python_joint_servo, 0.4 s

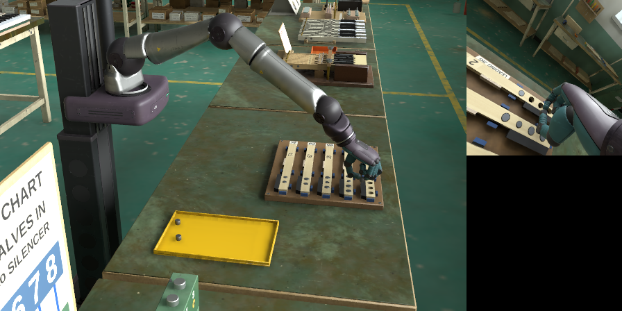R joints 14 72 -2 49 25 25 -32, 787 -146 871, -1 0 -100, 100 -2 -1, 3, tips 18 33 106, 18 58 108, 7 44 66, -10 42 59, -22 40 53. Torso joints 739. Base. Camera 697 -1620 1621, -17 89 -42, 98 18 0
arm.servo_j([0.239, 1.260, -0.041, 0.857, 0.431, 0.430, -0.560])
arm.gripper.move(0.003)
arm.move_thumb(0.018, 0.033, 0.106)
arm.move_index(0.018, 0.058, 0.108)
arm.move_middle(0.007, 0.044, 0.066)
arm.move_ring(-0.010, 0.042, 0.059)
arm.move_little(-0.022, 0.040, 0.053)
torso.move(0.739)
base.move(0.000, 0.000, 0.000)

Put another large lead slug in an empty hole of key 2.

arm.servo_j([0.190, 1.340, -0.084, 0.736, 0.422, 0.458, -0.487])
arm.gripper.move(0.000)
arm.move_thumb(0.018, 0.035, 0.105)
arm.move_index(0.019, 0.054, 0.106)
